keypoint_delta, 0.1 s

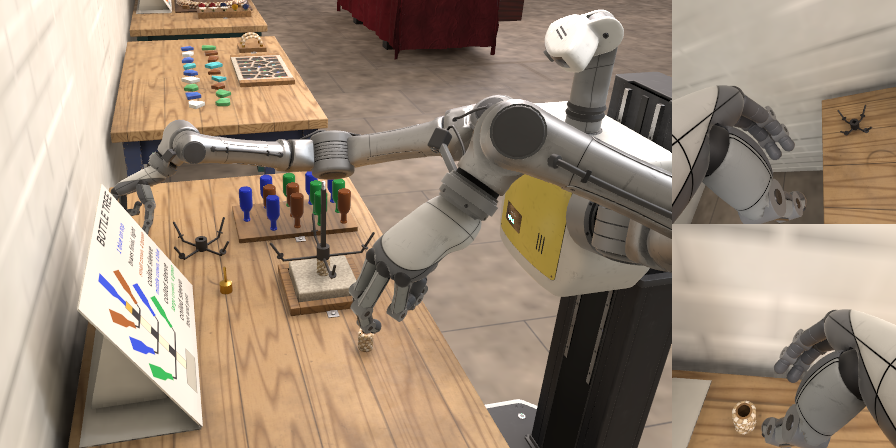R -447 716 1268, -2 89 -46, -100 0 4, 47, tips 13 19 134, 26 82 135, 7 82 135, -11 43 72. L 68 450 619, -11 98 14, 78 0 62, 43, tips 14 -21 134, 26 -80 136, 7 -80 135, -11 -44 71. Base. Camera 1577, 1 48 88, 100 -1 0

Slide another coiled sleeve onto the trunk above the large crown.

R501516492499500500499500500t500500500i500500500m500500500r500500500 L500500500t499500500r500500500
